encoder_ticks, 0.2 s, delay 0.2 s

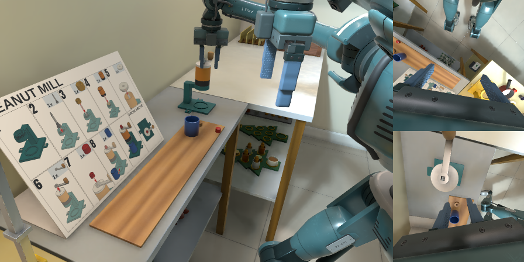R joints 79 83 -66 90 -92 104 95, 399 -523 198, -1 -1 -100, -100 -2 1, 38. L joints 122 16 -84 103 -56 96 -89, 318 -3 340, 0 0 -100, -1 100 0, 110. Torso joints 347. Base. Camera 460 464 523, -3 -86 -52, -100 0 5
2945,2988,1297,3067,1003,3227,3130,38,3439,2228,1088,3223,1408,3140,1039,110,347,0,0,2048

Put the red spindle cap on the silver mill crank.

2899,3016,1280,3188,1025,3164,3031,38,3440,2228,1088,3223,1408,3140,1040,110,347,0,0,2048
